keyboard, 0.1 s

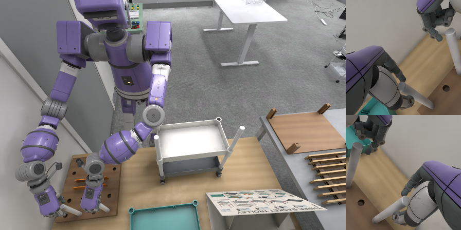R -478 823 154, 0 100 0, 45 0 -89, 20, tips 15 22 124, 16 71 125, 6 43 74, -10 40 66. L -341 821 169, 0 100 0, 23 0 97, 18, tips 15 -24 125, 15 -70 126, 7 -44 74, -10 -40 66. Base. Camera 989, 0 77 63, 100 0 0

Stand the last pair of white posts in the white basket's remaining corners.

R> x5 thumb -1 1 0 index -1 -2 0 L> x6 thumb 0 -1 0 index 0 2 0
